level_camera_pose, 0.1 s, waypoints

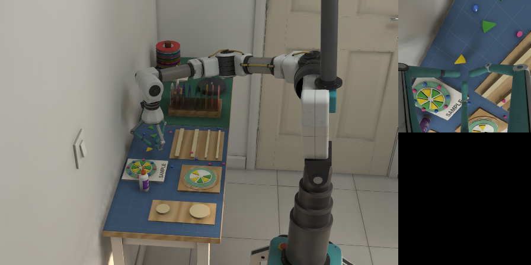R -178 1324 1852, 0 100 0, 100 0 1, 22, tips 0 -18 167, 15 9 167, -15 8 167. Base. Camera 2099, 0 56 83, 100 0 0
R455831713500600500600500501022t500500500i500500500m500500500 B500500500

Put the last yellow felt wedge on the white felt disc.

R450835718500600500600500501022 B500499500
